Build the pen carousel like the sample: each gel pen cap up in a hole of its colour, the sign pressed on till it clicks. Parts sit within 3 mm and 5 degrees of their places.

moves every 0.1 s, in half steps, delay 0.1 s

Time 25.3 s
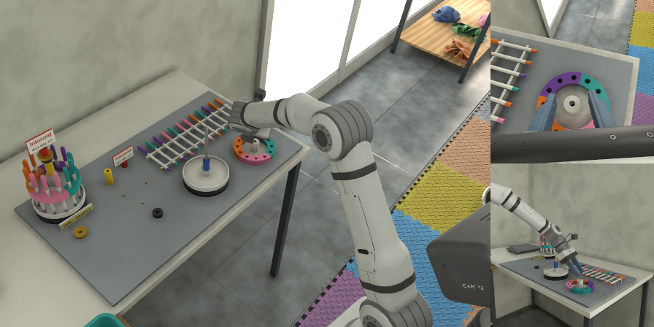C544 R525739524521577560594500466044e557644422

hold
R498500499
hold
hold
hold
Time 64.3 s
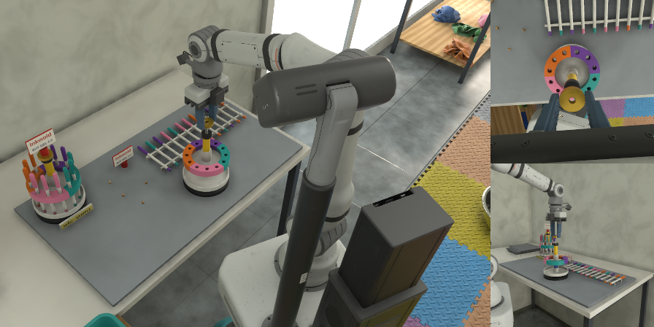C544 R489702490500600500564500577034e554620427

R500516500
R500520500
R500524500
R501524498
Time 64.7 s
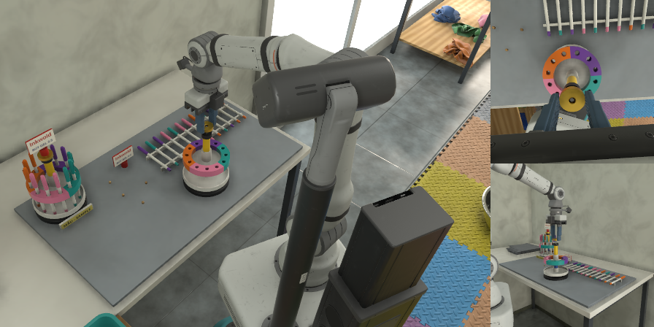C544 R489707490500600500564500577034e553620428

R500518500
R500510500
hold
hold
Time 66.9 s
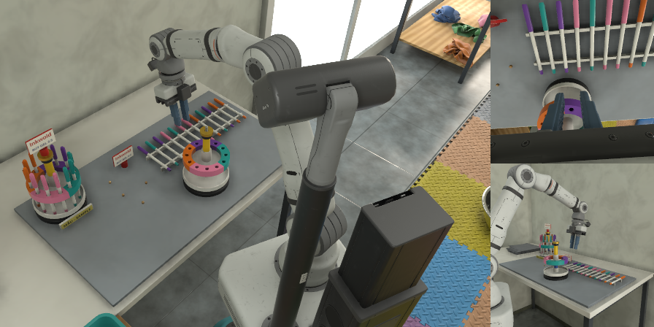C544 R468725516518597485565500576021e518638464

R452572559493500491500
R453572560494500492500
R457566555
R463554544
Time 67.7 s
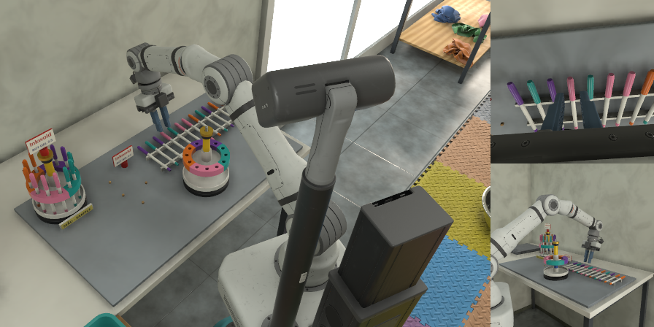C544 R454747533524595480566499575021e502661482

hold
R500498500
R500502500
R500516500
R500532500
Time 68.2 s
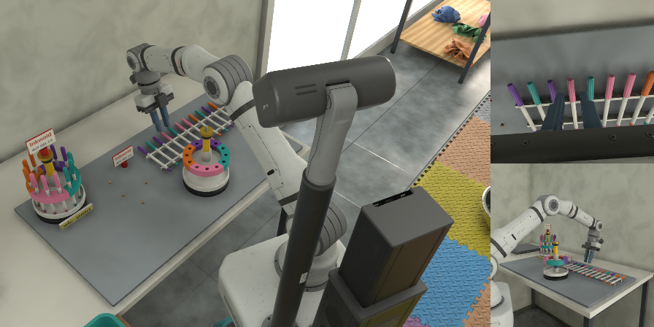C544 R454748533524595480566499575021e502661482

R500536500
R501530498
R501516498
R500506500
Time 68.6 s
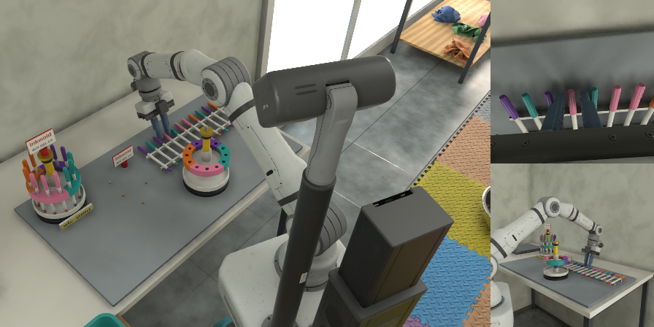C544 R454754533524595480566499575021e501663483

hold
R500500500499500502485
hold
R500498500500500500500
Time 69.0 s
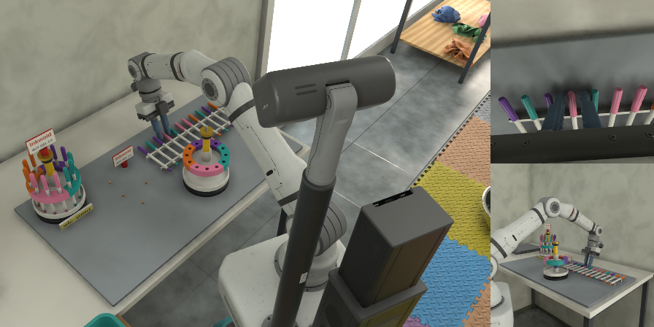C544 R454755533523595480566500575016e501663483

hold
hold
hold
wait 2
R501480498506504502500
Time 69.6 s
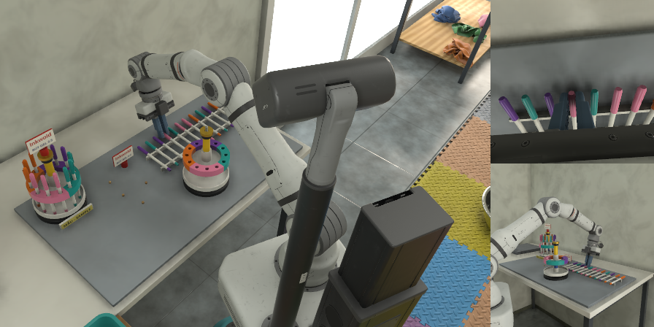C544 R454754533523595480566500575009e501663483

R498460493512508502500
R494446481521512505500
R490448469529516508500
R489448458535518508500
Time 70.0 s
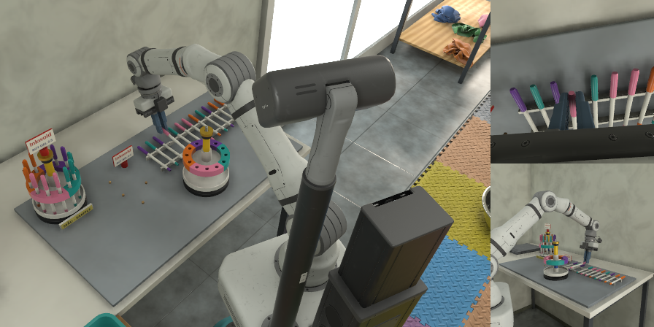C544 R452745530518598492572492569009e505653475

R491448452535520508500
R495450449533520508500
R499448449533520509500
R502448448533520509500
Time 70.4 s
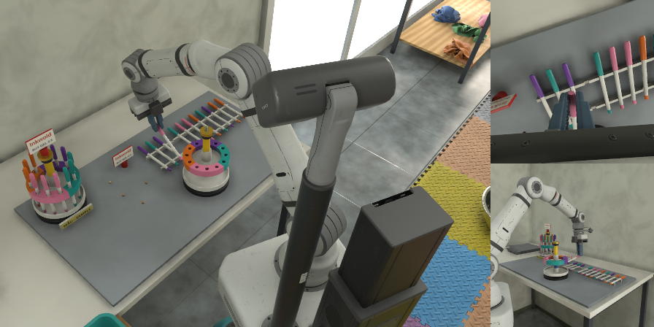C544 R451734520513598514582482555009e512639459

R506448447533520508500
R510448446533520508500
R514448448533520508500
R519446447533520509500
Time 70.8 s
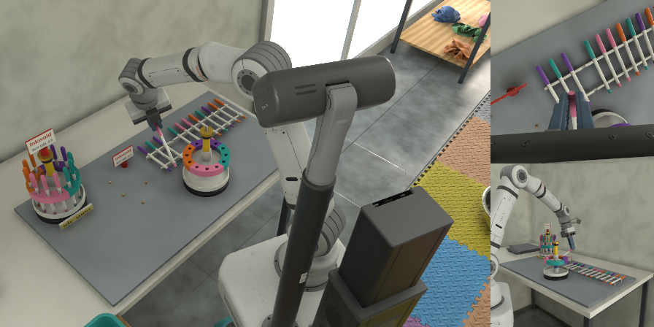C544 R453723509510593536590476537009e521630445

R522448449533520509500
R528448451533520508500
R532450452533520508500
R534450453533520508500
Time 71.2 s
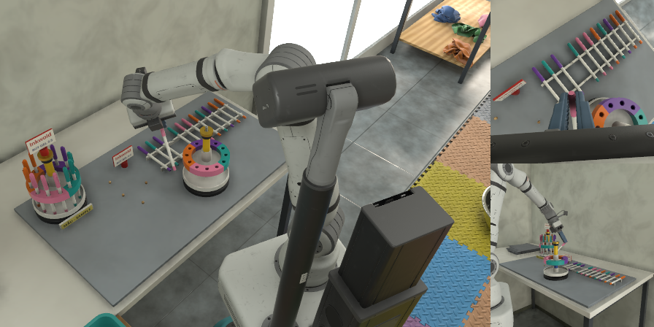C544 R458713498511582556595475519009e531624434

R540450453533520508500
R543452456533520508500
R549452458533520508500
R552454461533520509500
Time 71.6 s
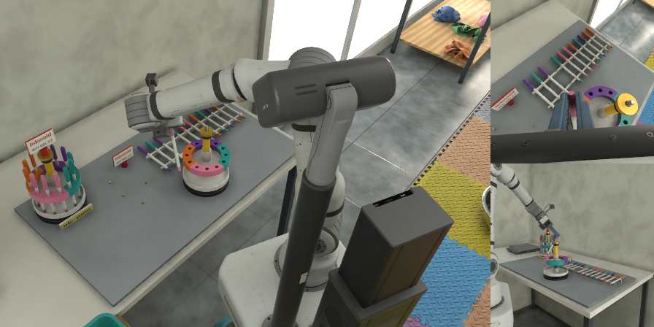C544 R467702489515567572598479500009e541622427

R554458462533520509500
R557462465533520508500
R560464468533520508500
R562470473533520508500
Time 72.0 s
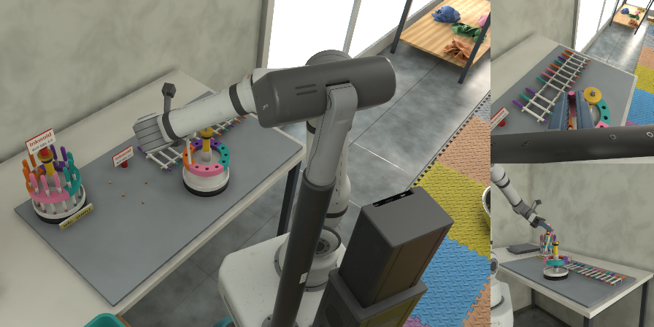C544 R479694481522550584598488482009e549621424

R561480477533520508500
R548500483530518506500
R531516490523514506500
R514522496512510502500
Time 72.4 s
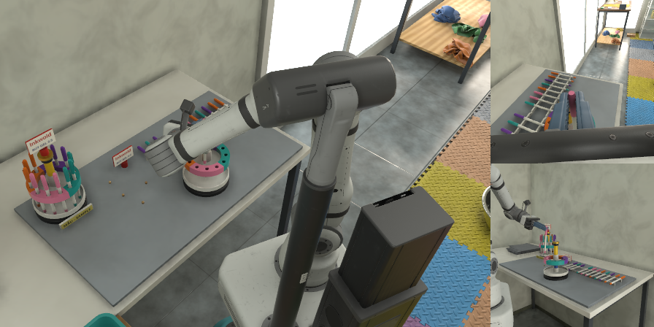C544 R489692478529534589595498470009e550621424

R504518499
R502510501500502500500
hold
hold
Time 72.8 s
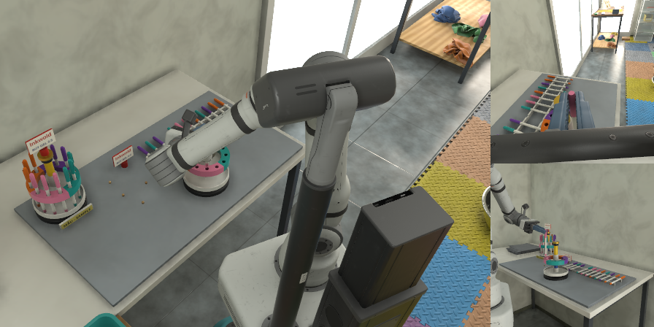C544 R490696477532531589594500467009e546621424

hold
R500506500
R500514500
R500520500
R500526500
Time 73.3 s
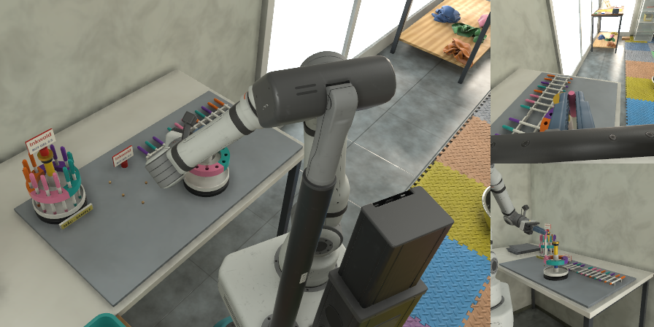C544 R490697477532531589594499467009e545621424

R500542500
R500556500
R500566500
R500566500
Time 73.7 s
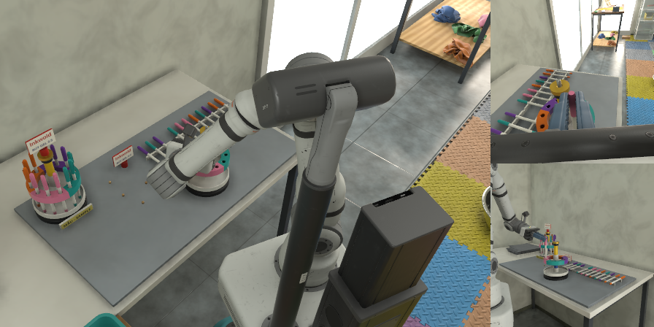C544 R490707477532531589594499467009e539622424

R500554500
R500536500
R500518500
hold
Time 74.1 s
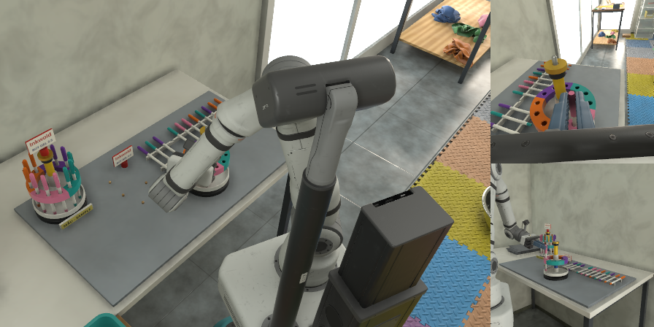C544 R490717477532531589594500467009e529625424

hold
hold
R500500500500500500507
hold
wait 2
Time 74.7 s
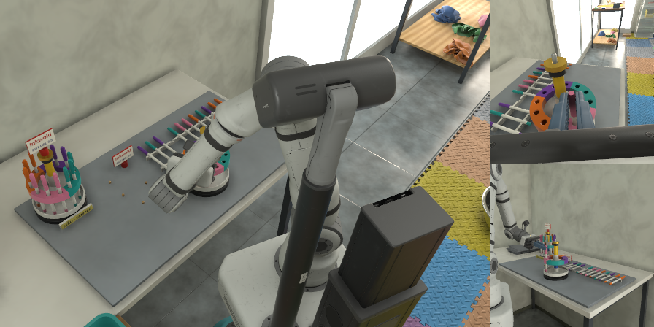C544 R490717477532532589594500467011e529625424

hold
hold
hold
R492492476
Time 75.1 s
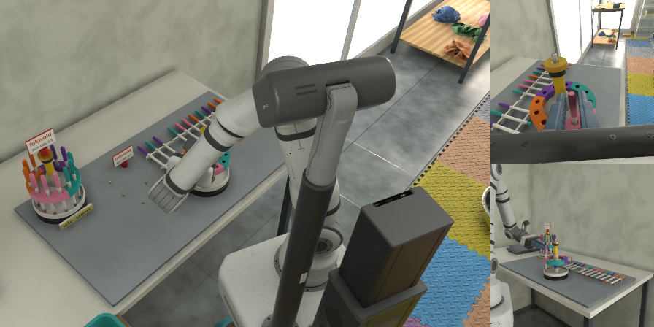C544 R490717477532532589594500467016e529625424

R482484455500498500506
R472484452492494497500
R466492469482490496500
R455506495474486495500
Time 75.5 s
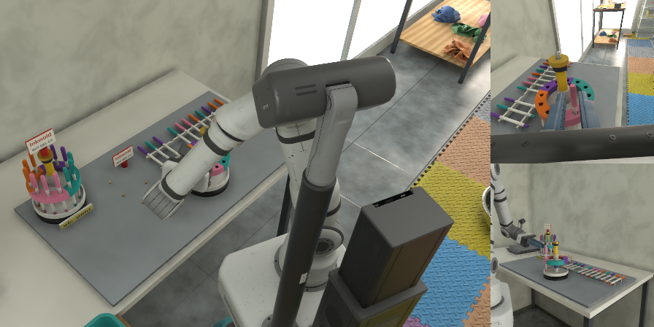C544 R486715470530534589595497469022e530624422

R445514517470482494500
R441522534467480491500
R444524544467480491500
R449526548467480492500
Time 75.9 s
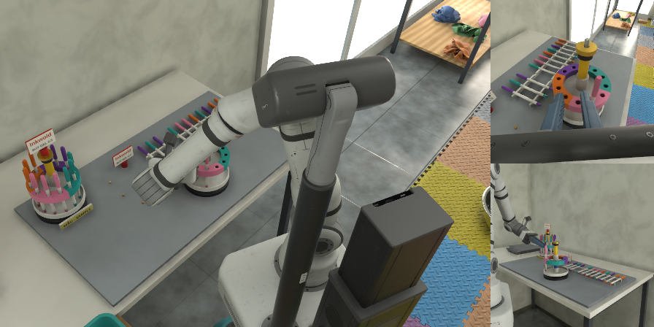C544 R475718474522552583598486483022e530624425

R452526551467480492500
R457526555467480492500
R460528558467480492500
R465528562467480492500
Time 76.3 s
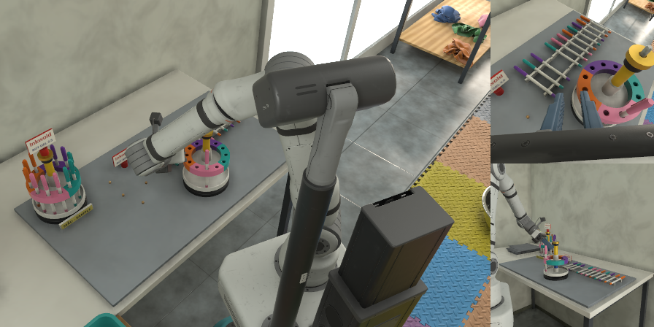C544 R466723483515567573598479499022e529625429

R469528563468480493500
R474528563468480493500
R477528564467480491500
R482526564467482491500
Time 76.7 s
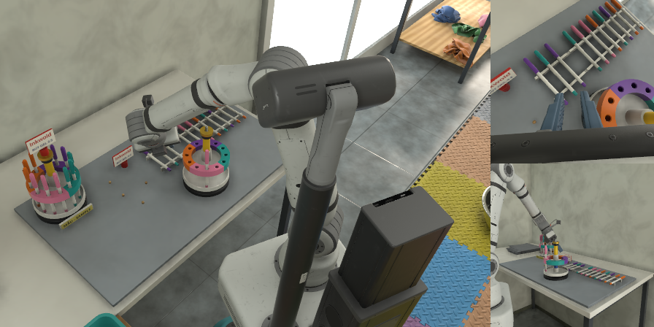C544 R459730498510583555595475520022e523627439

R486526563468482493500
R493524563470480494500
R496524564468480493500
R498524565469480491500
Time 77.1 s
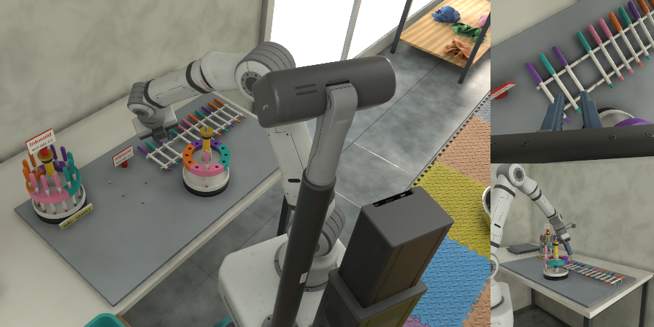C544 R456735511509593536590476538022e518632450

R500526566467480491500
R505524565467480492500
R510524567467480492500
R515522565469480491500
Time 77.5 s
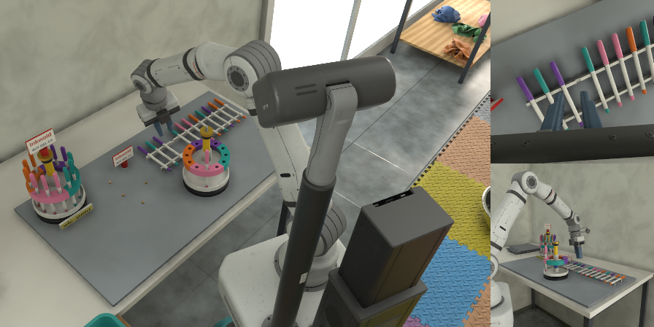C544 R457741525512598514582482554022e513641465

R516520563469480491500
R519518562469480491500
R522518559468482493500
R521516548471484492500
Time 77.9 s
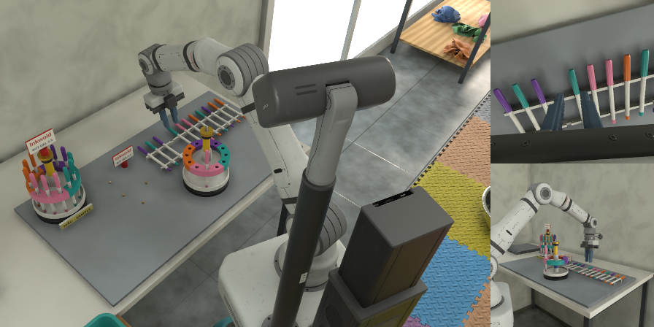C544 R461745539518598494572491568022e509654480

R519510536475486493500
R510504519484490497500
R506502508492494497500
hold
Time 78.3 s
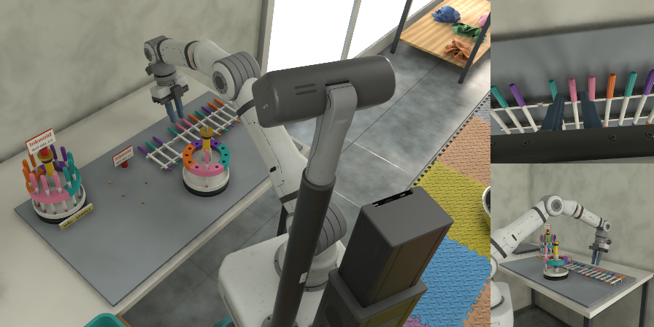C544 R464747545522595480566500575022e507662488

hold
hold
hold
hold
R501516498
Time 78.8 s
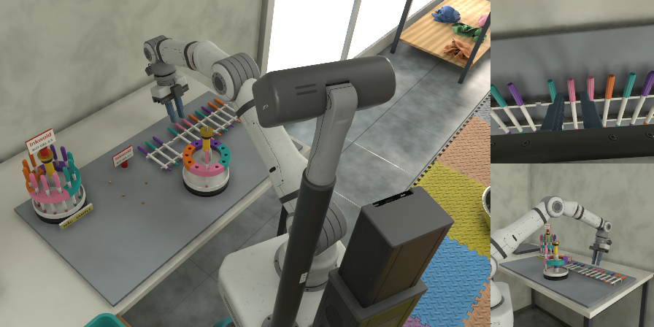C544 R464747545523595480565500576022e507663488

R501532498
R498538499
R498530499
R500516500
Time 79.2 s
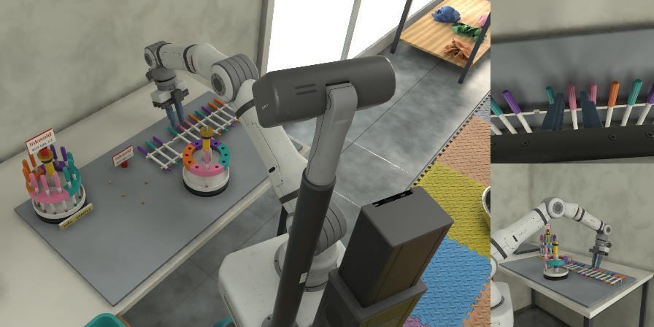C544 R464753545524595480565500576022e506665489

hold
hold
R500500500500500500485
hold
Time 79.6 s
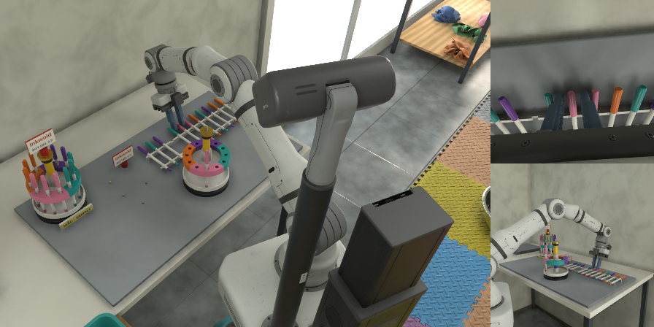C544 R464754545523595480565500576022e506665489

hold
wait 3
R501500498500500500497
hold
hold
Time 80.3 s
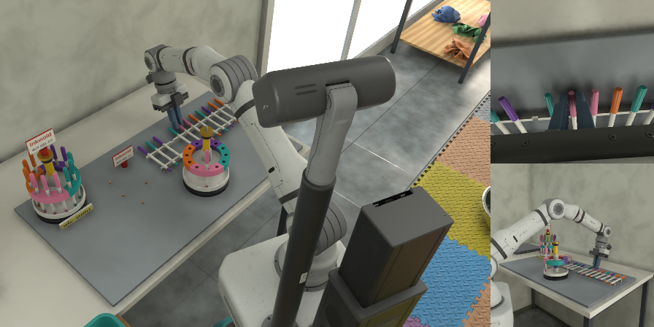C544 R464754545524595480566500576009e506665489

hold
R502480501500496506500
R507458498502492513500
R519444494502488524500
R532446488502484530500
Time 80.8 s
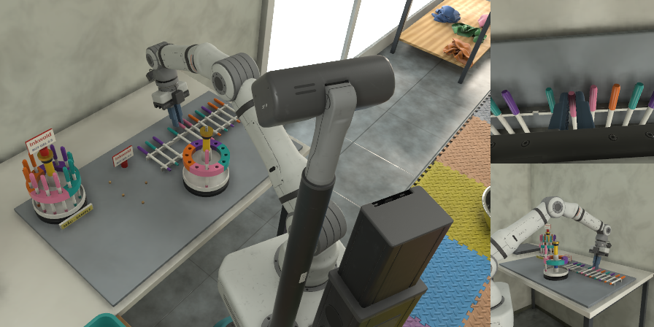C544 R465749545518597482562503578009e510658486

R540448482503480535500
R542448477504480535500
R543448473504480535500
R545450469503480535500
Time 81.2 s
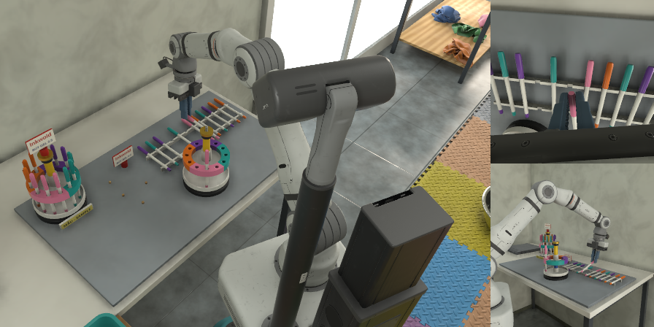C544 R472740542499599484551514585009e521646479

R544450465503480533500
R543448462503480533500
R540446459503478535500
R539448456503478535500
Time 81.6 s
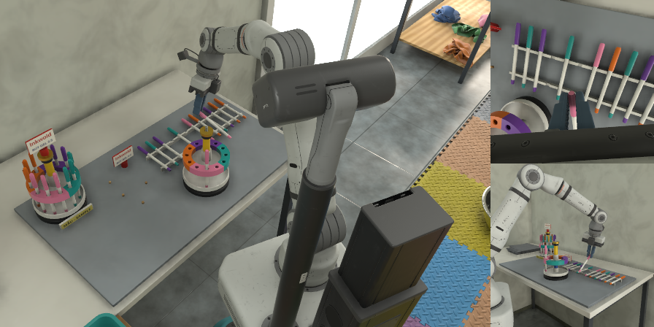C544 R481729535477596485533522592009e535634468

R536448451503480535500
R534448446503480535500
R531448443503480535500
R529450442503478533500
